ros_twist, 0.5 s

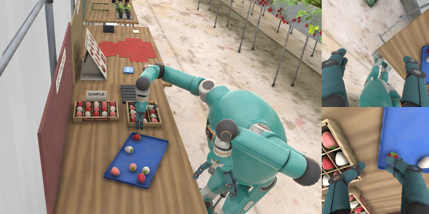R 449 -246 73, -1 0 -100, 45 89 -1, 46, tips 0 -32 146, 12 31 147, -12 31 147. L 377 412 226, 0 0 -100, 59 -81 0, 126, tips 0 75 145, 12 -74 147, -12 -74 147. Camera 905 1157 1027, -32 -81 -50, -94 32 8

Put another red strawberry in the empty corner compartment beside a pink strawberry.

right_twist: {linear: {x: 0.045, y: 0.077, z: -0.024}, angular: {x: 0.00, y: 0.00, z: -0.01}}
right_gripper: {position: 0.046}
right_thumb: {thumb_x: 0.000, thumb_y: 0.000, thumb_z: 0.000}
right_index: {index_x: 0.000, index_y: 0.000, index_z: 0.000}
right_middle: {middle_x: 0.000, middle_y: 0.000, middle_z: 0.000}
left_twist: {linear: {x: 0.000, y: 0.000, z: 0.000}, angular: {x: 0.00, y: 0.00, z: 0.00}}
left_gripper: {position: 0.126}
left_thumb: {thumb_x: 0.000, thumb_y: 0.000, thumb_z: 0.000}
left_index: {index_x: 0.000, index_y: 0.000, index_z: 0.000}
left_middle: {middle_x: 0.000, middle_y: 0.000, middle_z: 0.000}
